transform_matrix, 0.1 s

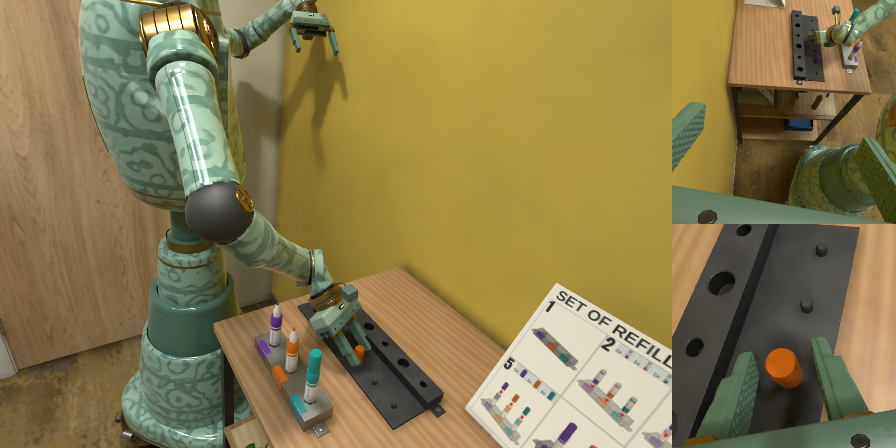R 374 -451 35, 50 -50 -71, -71 -70 0, 40. L 361 243 564, 16 -75 -64, -98 -18 -3, 110. Base. Camera 121 -985 636, 26 85 -46, 97 -23 12
right matrix: 0.497 -0.709 0.500 0.374 -0.502 -0.705 -0.501 -0.451 0.708 -0.002 -0.707 0.035; gripper: 0.040
left matrix: 0.095 -0.982 0.161 0.361 -0.637 -0.184 -0.748 0.243 0.765 -0.031 -0.643 0.564; gripper: 0.110
base: 0.000 0.000 0.000

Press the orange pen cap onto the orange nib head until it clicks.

right matrix: 0.497 -0.709 0.500 0.373 -0.503 -0.705 -0.500 -0.451 0.707 -0.003 -0.707 0.031
left matrix: 0.095 -0.982 0.161 0.361 -0.637 -0.184 -0.749 0.243 0.765 -0.031 -0.643 0.564
